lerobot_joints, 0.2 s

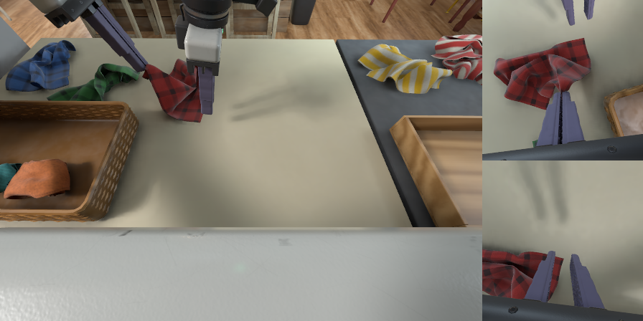R joints 115 2 -109 77 -58 72 -22, 460 74 841, 0 14 -99, -100 1 0, 26. L joints 91 44 -70 75 102 -99 -65, 540 228 881, 0 -33 -94, -98 17 -6, 2. Torso joints 192. Base. Head 0 60. Camera 137 0 1144, 50 0 -87, 0 -100 0
{"right_j1.pos": 114.8, "right_j2.pos": 1.8, "right_j3.pos": -108.8, "right_j4.pos": 77.0, "right_j5.pos": -58.3, "right_j6.pos": 72.2, "right_j7.pos": -21.9, "right_grip.pos": 20, "left_j1.pos": 90.5, "left_j2.pos": 43.8, "left_j3.pos": -70.3, "left_j4.pos": 75.4, "left_j5.pos": 102.0, "left_j6.pos": -98.9, "left_j7.pos": -65.2, "left_grip.pos": 1, "t1.pos": 192.3, "forward.pos": 0.0, "left.pos": 0.0, "turn_left.pos": 0.0, "pan.pos": 0.0, "tilt.pos": 59.9}

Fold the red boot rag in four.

{"right_j1.pos": 114.7, "right_j2.pos": 1.6, "right_j3.pos": -108.9, "right_j4.pos": 76.9, "right_j5.pos": -58.4, "right_j6.pos": 72.1, "right_j7.pos": -21.8, "right_grip.pos": 20, "left_j1.pos": 90.5, "left_j2.pos": 43.9, "left_j3.pos": -70.3, "left_j4.pos": 75.4, "left_j5.pos": 102.0, "left_j6.pos": -98.8, "left_j7.pos": -65.2, "left_grip.pos": 0, "t1.pos": 192.3, "forward.pos": -0.1, "left.pos": 0.0, "turn_left.pos": 0.0, "pan.pos": -0.1, "tilt.pos": 59.9}
